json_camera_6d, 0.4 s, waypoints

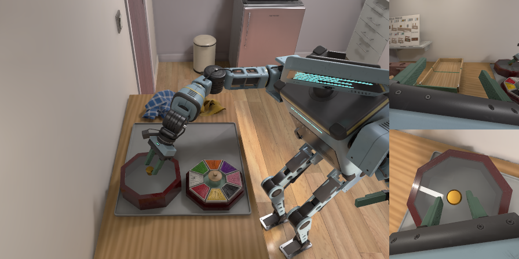R -166 144 1122, -45 83 33, -57 -55 61, 48. L 410 200 649, -97 19 -11, -19 -41 89, 110. Base. Camera 970, 0 -74 -67
{"right": {"position": [-0.166, 0.144, 1.122], "rotation": [-0.684, -0.086, -0.724, -0.573, -0.552, 0.606], "gripper": 0.048}, "left": {"position": [0.410, 0.200, 0.649], "rotation": [-0.125, -0.892, -0.434, -0.185, -0.409, 0.893], "gripper": 0.110}, "base": [0.000, 0.000, 0.000]}

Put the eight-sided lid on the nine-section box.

{"right": {"position": [-0.172, 0.154, 1.126], "rotation": [-0.683, -0.087, -0.725, -0.573, -0.552, 0.606], "gripper": 0.048}, "left": {"position": [0.410, 0.200, 0.649], "rotation": [-0.125, -0.892, -0.434, -0.185, -0.409, 0.894], "gripper": 0.110}, "base": [0.000, 0.000, 0.000]}
